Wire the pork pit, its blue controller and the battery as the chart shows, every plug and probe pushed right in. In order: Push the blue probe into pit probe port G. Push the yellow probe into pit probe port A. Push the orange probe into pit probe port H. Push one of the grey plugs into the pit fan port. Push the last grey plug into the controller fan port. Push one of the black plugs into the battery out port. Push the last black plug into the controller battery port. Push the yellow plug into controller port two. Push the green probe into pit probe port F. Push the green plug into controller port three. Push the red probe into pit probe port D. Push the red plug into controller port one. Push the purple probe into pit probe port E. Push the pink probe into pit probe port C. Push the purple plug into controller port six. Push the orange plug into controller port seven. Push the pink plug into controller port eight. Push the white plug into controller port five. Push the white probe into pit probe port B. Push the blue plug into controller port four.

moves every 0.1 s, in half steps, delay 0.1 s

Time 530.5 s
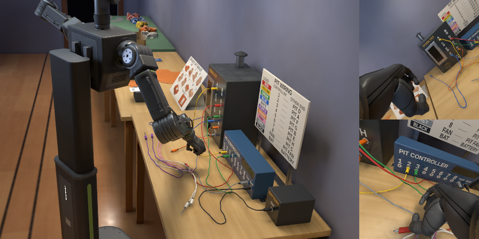C525 R530731651489596526599513495013t515522591i514557592m505536562r491534556l482532550e499660571 L440662766533594508408534479013t514478590i514442592m505463562r492466555l482467550e341591747

R487546501465450477500
R492544502469456479500
R496536500476466484500
R496524500485478490500
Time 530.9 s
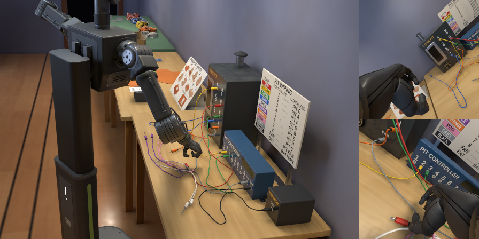C525 R528739651497600505598502521013t515522591i514557592m505536562r491534556l482532550e500663575 L440662766533594508408534479013t514478590i514442592m505463562r492466555l482467550e341591747

R497512499492488495500
hold
hold
hold
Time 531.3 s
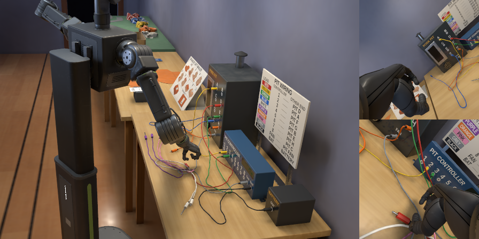C525 R528741651500600499596500528013t515522591i514557592m505536562r491534556l482532550e500664576 L440662766533594508408534479013t514478590i514442592m505463562r492466555l482467550e341591747

R501500497
hold
R501500495 B501501500
R500500493 B501502500
R502500492 B502503500
R501498490 B502504500
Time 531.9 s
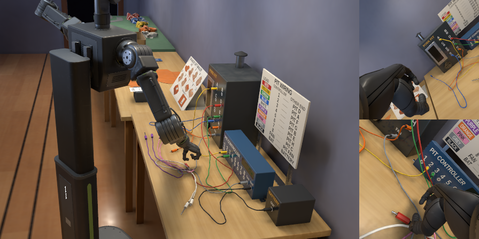C525 R528741651500600500596500528013t515522591i514557592m505536562r491534556l482532550e500663576 L440662767533594508408534479013t514478590i514442592m505463562r492466555l482467550e341591747

R502498487 B503505500
R502498485 B503505500
R503500482 B503506500
R504500479 B504507500
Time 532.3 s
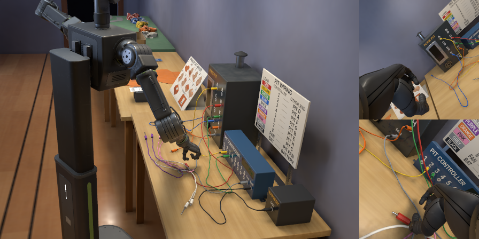C525 R528741651500600500596500528013t515522591i514557592m505536562r491534556l482532550e500662577 L439662770533594508408534479013t514478590i514442592m505463562r492466555l482467550e340591750

R503500477 B504508500
R504498476 B505508500
R503500475 B505509500
R506500471 B506509500
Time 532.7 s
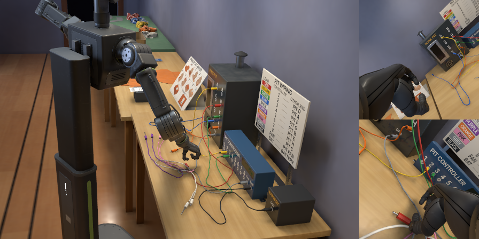C525 R528741651500600500596500528013t515522591i514557592m505536562r491534556l482532550e500660579 L438662773533594508408534479013t514478590i514442592m505463562r492466555l482467550e339591754

R507500470 B506510500
R506498468 B506511500
R506498468 B506512499
R507498465 B507512499
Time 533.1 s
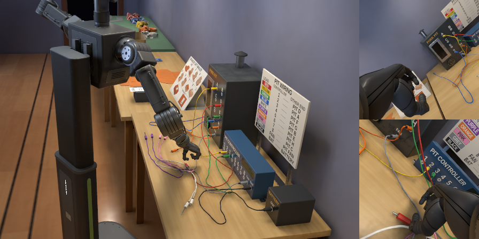C525 R528741651500600500596500528013t515522591i514557592m505536562r491534556l482532550e499656581 L437662778533594508408534479013t514478590i514442592m505463562r492466555l482467550e338591759

R506500464 B508512500
R509500462 B508513500
R508500460 B508514500
R508500460 B508514500
